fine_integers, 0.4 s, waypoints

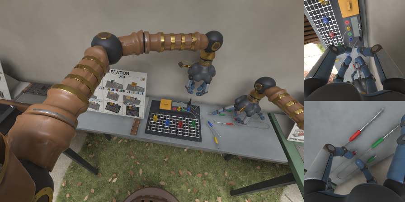R 680 -444 28, 0 0 -100, 100 4 0, 17, tips 0 -18 163, 146 0 157, 0 18 163, -146 0 157. L 693 -140 212, 0 0 -100, 84 55 0, 29, tips 0 24 179, 24 0 179, 0 -25 179, -24 0 179. Base. Camera 114 9 769, 63 11 -77, 17 -99 0
67981,-44355,2755,-21809,-22600,22,1667,0,-1803,16283,14580,0,15707,23,1825,16314,-14614,27,15735,69292,-14019,21242,14930,27589,-6,2913,0,2407,17865,2442,-6,17910,15,-2466,17882,-2443,-8,17907,0,0,0

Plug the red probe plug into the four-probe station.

67723,-43135,212,-21859,-22536,19,1656,0,-1832,16270,14580,0,15706,22,1842,16315,-14662,27,15655,69271,-14028,21273,14930,27588,-3,2898,0,2417,17905,2440,-6,17939,13,-2508,17907,-2429,3,17915,-10,16,2
